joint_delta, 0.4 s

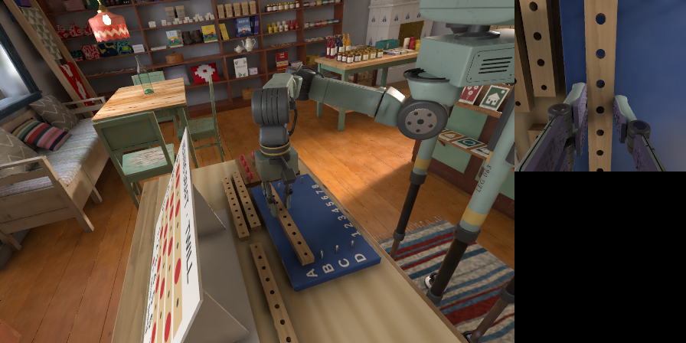R joints 31 101 -78 113 -76 97 -26, 621 198 75, 0 0 -100, -94 -33 0, 25. Torso joints 619. Base. Camera 604 661 472, 11 -83 -54, -99 -6 -11

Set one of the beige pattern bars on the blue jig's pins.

R501493491505491493501488
